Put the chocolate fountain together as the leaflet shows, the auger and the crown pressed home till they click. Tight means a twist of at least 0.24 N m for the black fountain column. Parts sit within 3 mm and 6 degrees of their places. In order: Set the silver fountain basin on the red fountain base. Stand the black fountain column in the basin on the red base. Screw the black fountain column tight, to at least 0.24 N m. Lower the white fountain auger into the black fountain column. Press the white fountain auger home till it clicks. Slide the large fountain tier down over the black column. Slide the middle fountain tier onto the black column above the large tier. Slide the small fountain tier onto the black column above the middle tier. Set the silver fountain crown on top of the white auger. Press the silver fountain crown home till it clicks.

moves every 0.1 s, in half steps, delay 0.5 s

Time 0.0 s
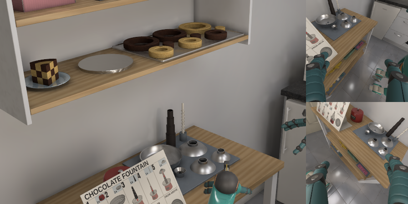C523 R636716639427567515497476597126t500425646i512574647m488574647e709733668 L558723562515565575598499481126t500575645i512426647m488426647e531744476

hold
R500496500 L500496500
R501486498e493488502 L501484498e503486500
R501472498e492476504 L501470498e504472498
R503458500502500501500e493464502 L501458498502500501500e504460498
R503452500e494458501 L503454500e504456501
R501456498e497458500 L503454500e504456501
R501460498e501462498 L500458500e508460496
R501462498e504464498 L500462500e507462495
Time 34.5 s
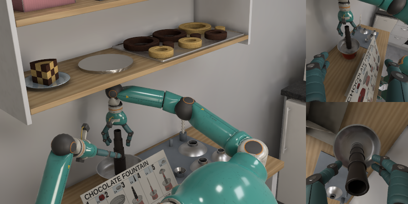C523 R458721652501600501403501526065t500458645i512540647m488540647e529678638 L447688575530556577593500464126t500575645i512426647m488426647e419714484

Rt500505500i500495500m500495500
Rt500505500i500495500m500495500
Rt500505500i500495500m500495500
Rt500505500i500495500m500495500
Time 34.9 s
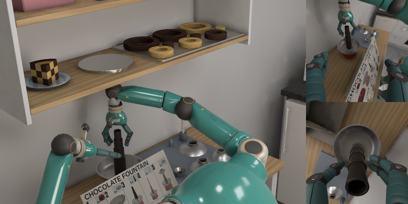C523 R458721652501600501403501526054t500464645i512535647m488535647e529678638 L447688575530556577593500464126t500575645i512426647m488426647e419714484

Rt500505500i500495500m500495500
Rt500505500i500495500m500495500
Rt500501500i500495500m500495500
Rt500499500i500495500m500498500
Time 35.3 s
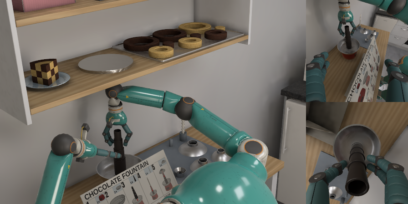C523 R458721652501600501403501526044t500469646i512530647m488530647e529678638 L447688575530556577593500464126t500575645i512426647m488426647e419714484

R500500500t500502500i500499500
Rt500516495i500491497m500490497
Rt500529488i500481492m500480492
Rt500536481i500473488m500472488
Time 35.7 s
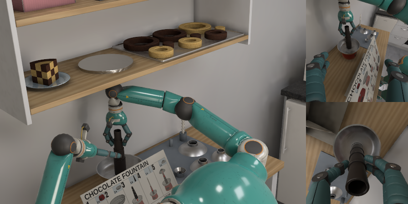C523 R458721652501600501403501526033t500474646i512524647m488524647e529678638 L447688575530556577593500464126t500575645i512426647m488426647e419714484

R499498502500504500500t500532484i500476490m500474489
R499498502500528500500t500527488i500481493m500478492
R499498502500556500500t500528487i500480492m500477491
R499498502500582500500t500531485i500477491m500474490
R500500500500600500500t500534482i500475489m500472488
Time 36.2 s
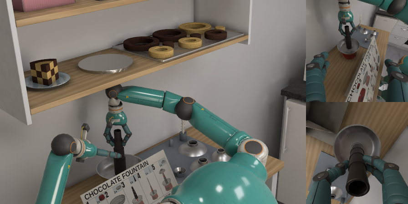C523 R458721651501600501403501526028t500477645i512521646m488523646e529678639 L447688575530556577593500464126t500575645i512426647m488426647e419714484

R502500501500608500500
R502500501500610500500t500532484i500477490m500473489
R502500501498612499500t500526489i500481493m500478492
R502500501498610499500t500529487i500478492m500475491
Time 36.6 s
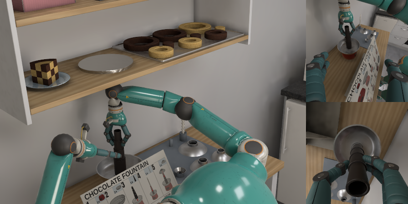C523 R457722652501600501419500559028t500477645i512520646m488523646e529678638 L447688575530556577593500464126t500575645i512426647m488426647e419714484

R503500499500610500500t500532484i500476490m500472489e502488496
R503500499500610500500t500534483i500474489m500471488
R503500499498612499500
R501500498498610499500
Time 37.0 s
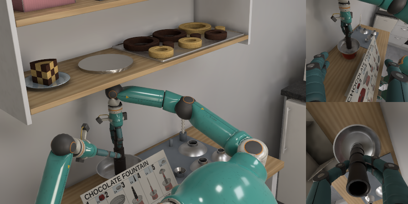C523 R457722652501600501487499599028t500477645i512521646m488523646e529677638 L447688575530556577593500464126t500575645i512426647m488426647e419713484

R502500496498610499500
R502500496498610499500
R502500496500610500500
R500500496500610500500
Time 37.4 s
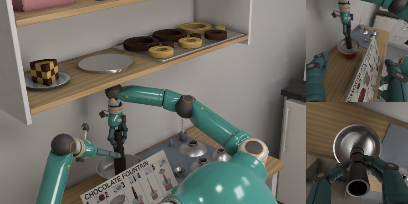C523 R457722652501600501563499578028t500477645i512521646m488523646e529675637 L447688575530556577593500464126t500575645i512426647m488426647e419713484

R500500496499610502500
R500500496499610502500
R498500495500610500500
R498500495498608499500
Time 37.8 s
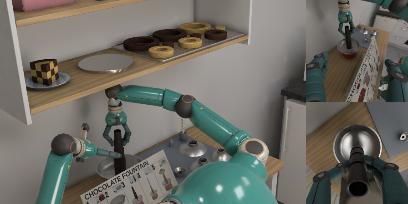C523 R457722653501600501600499508028t500477645i512520646m488523646e529675637 L447688575530556577593500464126t500575645i512426647m488426647e419714484

R498500495499610502500
R498500495499610502500e503484497
R495500496500610500500
R495500496500610500500
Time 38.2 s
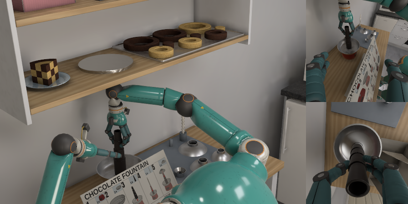C523 R458722653501600501574500433028t500477645i512520646m488523646e530673636 L447688575530556577593500464126t500575645i512426647m488426647e419713484

R495500496500610500500
R494500498499610502500
R494500498499610502500
R496500498500610500500
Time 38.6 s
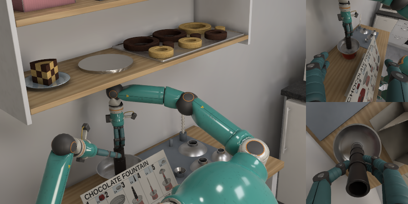C523 R458722652502600501502501400028t500477645i512521646m488523646e530671636 L447688575530556577593500464126t500575645i512426647m488426647e419714484

R496500498500610500500
R496500498500602500500
R496500500500566500500
hold
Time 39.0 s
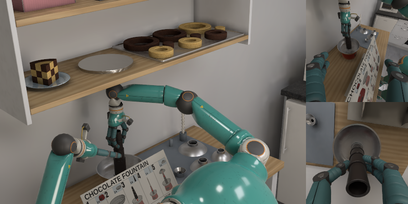C523 R458722652501600501429501429028t500477645i512520646m488523646e530670635 L447688575530556577593500464126t500575645i512426647m488426647e419714484

hold
hold
R497498501t500518493i500487496m500485495
R497496501t500499500i500499500m500499500
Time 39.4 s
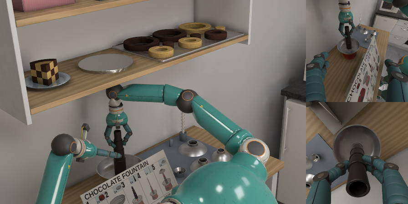C523 R458722652501600501401501490028t500477645i512520646m488522646e530668634 L447688575530556577593500464126t500575645i512426647m488426647e419714484

Rt500499500i500501500m500501500
R497496501500496500500t500498500i500503500m500503500
R500498500500474500500t500498500i500504500m500504500
R500500500500446500500t500494500i500509500m500508500
R500502500500418500500t500493500
R499502502500400500500t500496500i500506500
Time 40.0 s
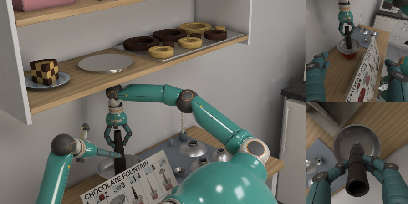C523 R458722652501600501400501492031t500474645i512521646m488523647e530668634 L447688575530556577593500464126t500575645i512426647m488426647e419714484

R500500500500392500500i500503500
R500500500500392500500
R500500500502392501500i500501500
R500500500502390501500
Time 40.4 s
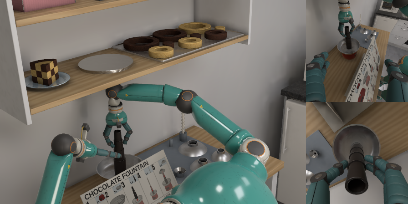C523 R458722652501600501406501465041t500470645i512527646m488529647e530668634 L447688575530556577593500464126t500575645i512426647m488426647e419713484

R500500500500390500500
R499500502500390500500
R500500500500392500500
R500500500500392500500
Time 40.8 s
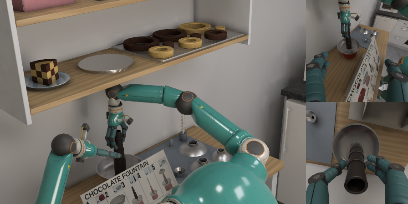C523 R458722652501600501468501405048t500467645i512531646m488532647e530671636 L447688575530556577593500464126t500575645i512426647m488426647e419714484

R498500499502392501500
R498500499502392501500
R500500500500390500500
R501502498500390500500e500500500
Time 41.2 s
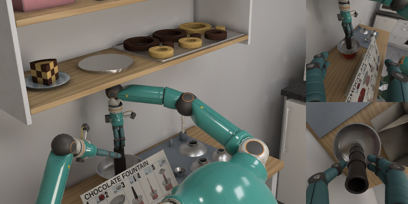C523 R457722652501600501537500407048t500467645i512532646m488532647e530672636 L447688575530556577593500464126t500575645i512426647m488426647e419714484

R501500498500390500500
R500498500502392501500
R500502500500392500500
R500500500500392500500
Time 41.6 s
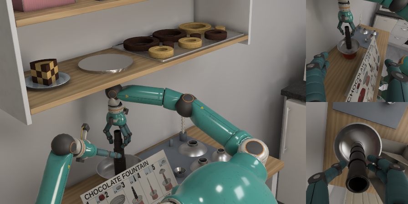C523 R457722652501600501592500462048t500467645i512532646m488532647e530674637 L447688575530556577593500464126t500575645i512426647m488426647e419714484

R500500500500390500500
R502500501500390500500
R501500498500392500500
R500500500502390501500
